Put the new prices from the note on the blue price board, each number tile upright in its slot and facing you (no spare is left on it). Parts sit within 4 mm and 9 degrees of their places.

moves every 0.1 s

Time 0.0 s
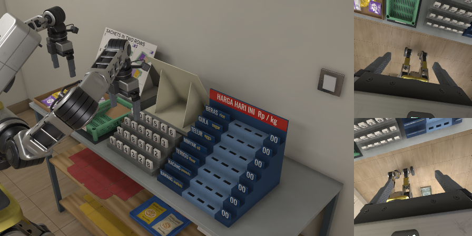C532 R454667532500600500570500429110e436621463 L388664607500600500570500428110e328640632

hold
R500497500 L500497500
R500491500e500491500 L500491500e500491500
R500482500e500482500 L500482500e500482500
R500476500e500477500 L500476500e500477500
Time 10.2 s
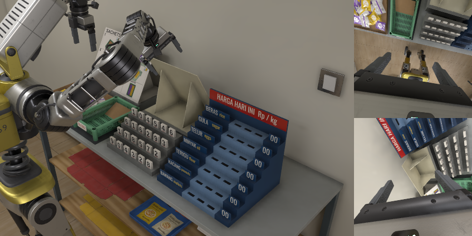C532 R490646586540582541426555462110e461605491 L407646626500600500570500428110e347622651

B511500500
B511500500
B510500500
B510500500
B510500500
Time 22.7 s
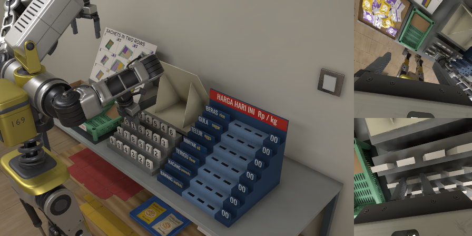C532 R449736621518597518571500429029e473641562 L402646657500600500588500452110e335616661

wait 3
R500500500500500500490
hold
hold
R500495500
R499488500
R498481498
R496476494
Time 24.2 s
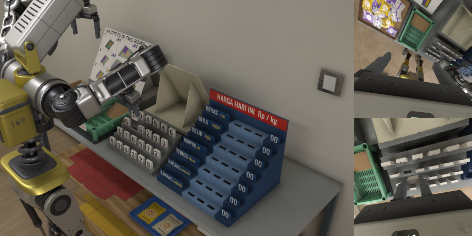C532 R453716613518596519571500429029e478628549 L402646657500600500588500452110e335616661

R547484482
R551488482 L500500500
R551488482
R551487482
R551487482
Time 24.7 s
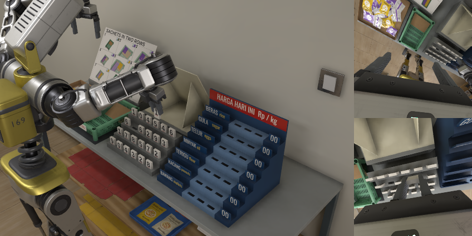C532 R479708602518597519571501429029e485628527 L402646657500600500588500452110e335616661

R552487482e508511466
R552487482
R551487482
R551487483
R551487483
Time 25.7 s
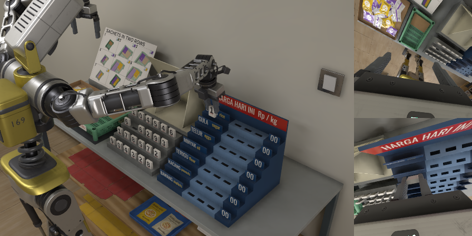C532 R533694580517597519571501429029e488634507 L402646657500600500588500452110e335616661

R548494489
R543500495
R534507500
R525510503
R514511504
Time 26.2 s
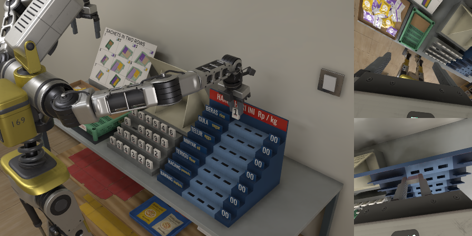C532 R553695576517597519571501429029e489639519 L402646657500600500588500452110e335616661

R506509503
R503507501
R501504501
hold
hold
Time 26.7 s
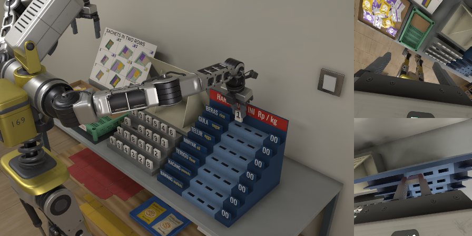C532 R555698577518597519571500429029e489642521 L402646657500600500588500452110e335616661

hold
hold
hold
R499507499500500499500
R499513499
R499514499
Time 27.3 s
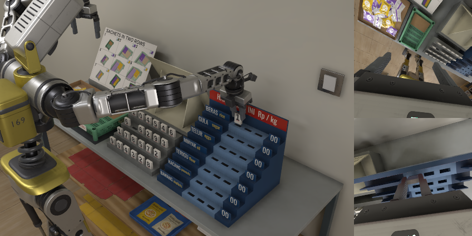C532 R555702577519597518571500429029e490642520 L402646657500600500588500452110e335616661

R500511499500501500500
R500509500e500499502
R500508500e500500502
R500509500
R500505500
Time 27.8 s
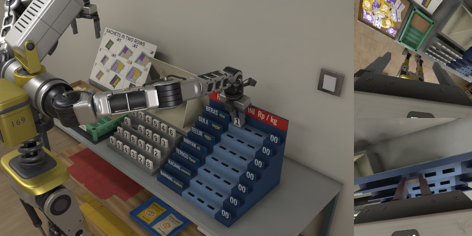C532 R555706577519596518570500429029e490644520 L402646657500600500588500452110e335616661

R500502500
hold
hold
R500502500499500500515
R500502500499500500508
hold
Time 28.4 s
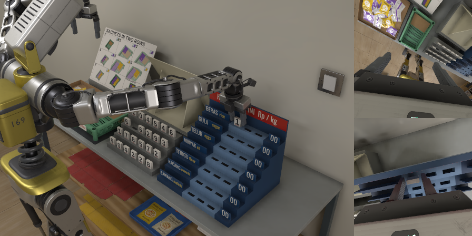C532 R555706577519597518570499429037e490644521 L402646657500600500588500452110e335616661

hold
hold
hold
R498493498
R496485495
R493479492
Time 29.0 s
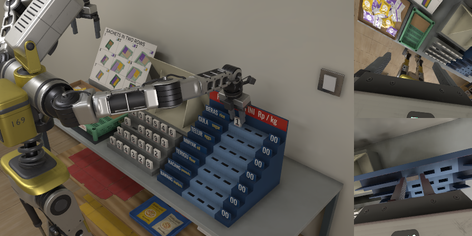C532 R553702575519597518570499429037e490642519 L402646657500600500588500452110e335616661

R488478493
R480481496501500500500
R471488500
R462499506501500500500e497491479
R457509511501499499500e498495485
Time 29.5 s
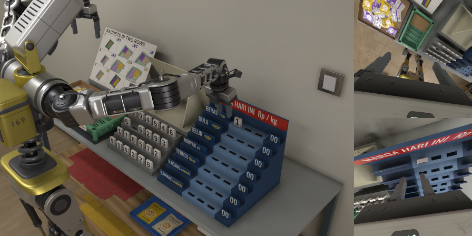C532 R539697576520596519570499429037e488636507 L402646657500600500588500452110e335616661

R456515514501499499500e498497490
R456516514501500500500e499499495
R455514514502500500500e499497497
R455514513502500499500
R455515514502500499500
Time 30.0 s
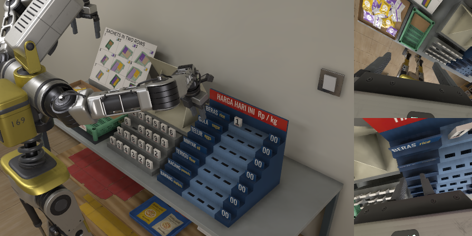C532 R515705585523595522570499429037e487635504 L402646657500600500588500452110e335616661

R456516514e502506507
R456515514501499500500e503508511 Le499497498
R456514514502499499500
R455514514502500499500
R456515514501500499500
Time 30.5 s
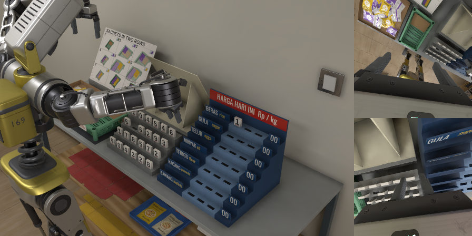C532 R492713593524594524571500429037e489637511 L402646657500600500588500452110e334615660

R463516515501500499500
R472516514e499503526
R481515513501500500500e499503521
R490513511e499504516
R496510507
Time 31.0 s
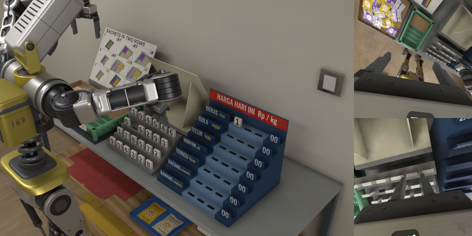C532 R481720601525593525571500429037e489639524 L402646657500600500588500452110e334615660

R498505503
R500502501
hold
hold
hold
R501507503
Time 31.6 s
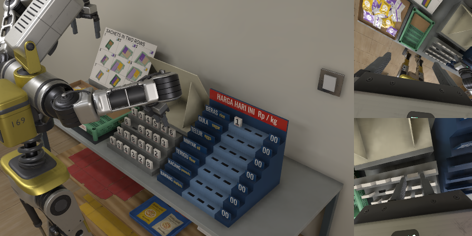C532 R481722601525593525571500429037e489640525 L402646657500600500588500452110e334615660

R503515505
R504517505
R504513503
R502507502
R501504501
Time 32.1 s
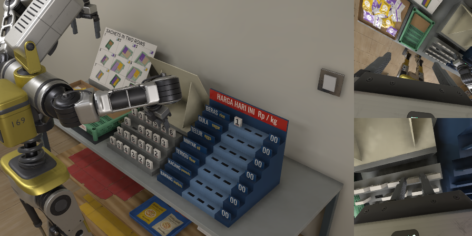C532 R482728603525593525571500429037e489644528 L402646657500600500588500452110e334615660

hold
hold
R500500500501500500485
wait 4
R500500500500500500490
hold
hold
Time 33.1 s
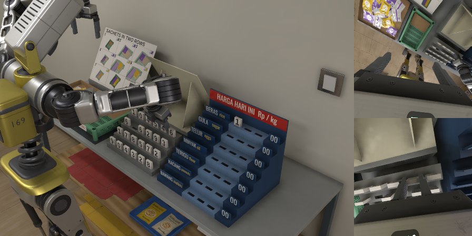C532 R483728603525593526571500429029e489644528 L402646657500600500588500452110e334615660

R500495500
R499488500
R498481498
R496476495e499485492
R497472490e499482487
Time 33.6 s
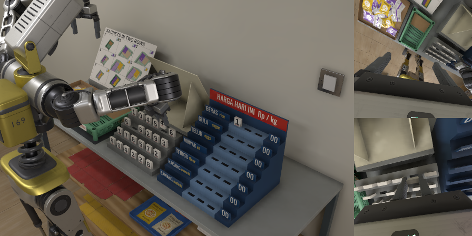C532 R481720602525593526571501429029e489640525 L402646657500600500588500452110e334615660

R501470486
R513470483
R525473481
R537479482
R545485483
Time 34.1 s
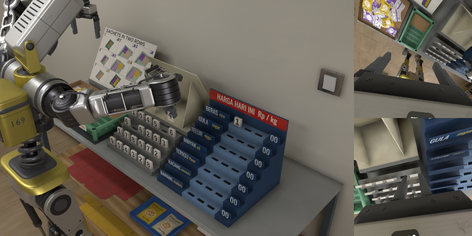C532 R493706592525593526571501429029e488635510 L402646657500600500588500452110e334615660

R548489483e498502474
R549490482e497500478
R549489482e498503482
R549489482e499506486
R548490483e499504490
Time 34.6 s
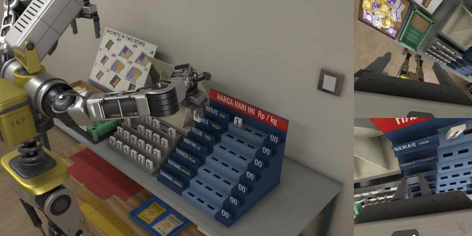C532 R519700581525593526571501429029e487637499 L402646657500600500588500452110e334615660

R548490483e499502494
R549488483
R549489482
R548489482
R548490483
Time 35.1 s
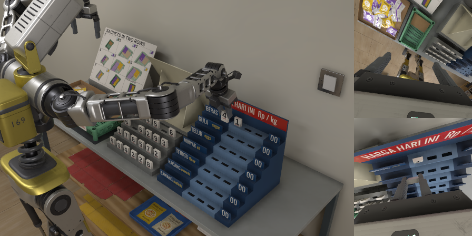C532 R544694571524593526571501429029e487639498 L402646657500600500588500452110e334615660

R546495489
R542501495
R534507500
R525510502
R515510503
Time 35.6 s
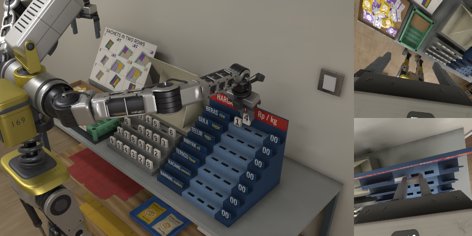C532 R562696568524593526571501429029e490643511 L402646657500600500588500452110e334615660

R507509503
R502507502
R500504501
hold
hold
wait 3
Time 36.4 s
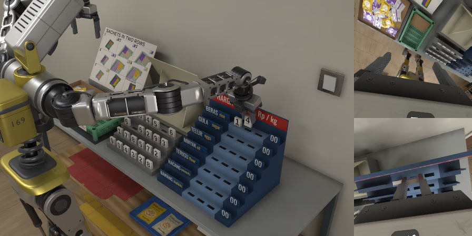C532 R563699569525593526571501429029e490644514 L402646657500600500588500452110e334615660

R501506499499500499500e500498501
R501511499
R501511500
R500510500
R500509500
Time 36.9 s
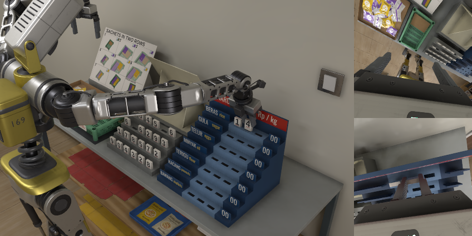C532 R564703569526593525571500429029e490645514 L402646657500600500588500452110e334615660

R500508500
R500510500
R501506500
R500502500
hold
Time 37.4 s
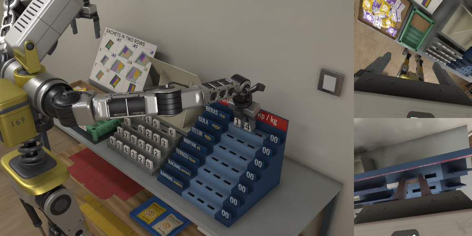C532 R564706569526593526571500429029e490647514 L402646657500600500588500452110e334615660

hold
R500502500499500500515
R500502500499500500508
hold
hold
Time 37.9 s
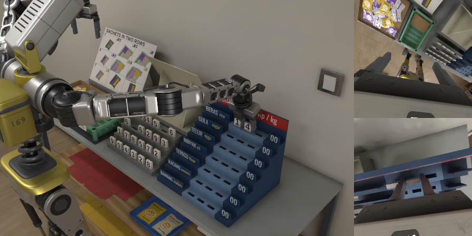C532 R564707568526593525571499429037e490647515 L402646657500600500588500452110e334615660

R500499500
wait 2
R498493498
R496486495
R493480492
R489479491
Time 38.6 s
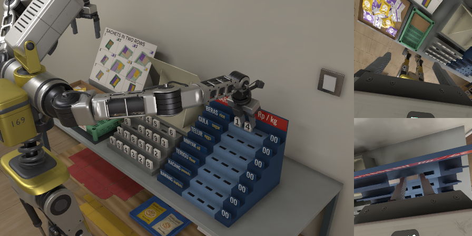C532 R562701567526593525571499429037e490644511 L402646657500600500588500452110e334615660

R480484491
R470492492501500500500
R461505495e493495465
R456516498
R453522500
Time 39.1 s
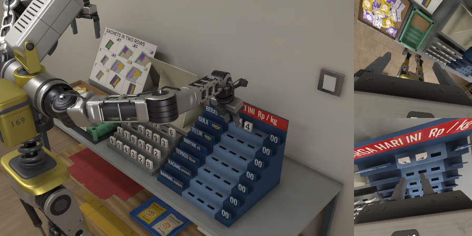C532 R545700564527593525571499429037e486641494 L402646657500600500588500452110e334615660

R453523499
R453523499501500500500
R453523499
R453523500
R453523500501500500500
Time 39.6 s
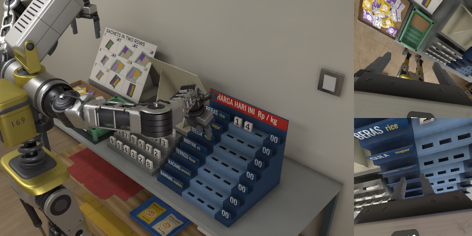C532 R520712565527593526570499429037e483645484 L402646657500600500588500452110e334615660

R453523499
R453522499
R453522499501500501500
R453523499501500500500
R453523499
